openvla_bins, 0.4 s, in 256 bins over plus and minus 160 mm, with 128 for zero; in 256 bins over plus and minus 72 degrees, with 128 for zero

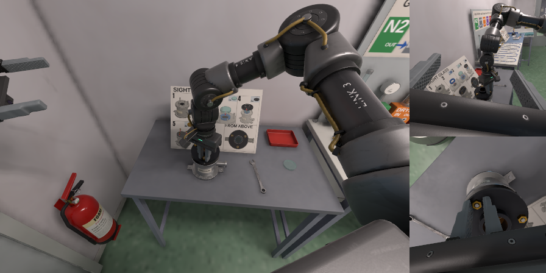R -2 75 644, 0 73 68, -85 -36 38, 18. L -340 -110 350, 94 -26 22, 33 85 -41, 110. Base. Camera 634, 0 -73 -68

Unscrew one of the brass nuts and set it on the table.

129 120 120 128 184 180 41 128 128 128 128 128 128 255 128 128 128
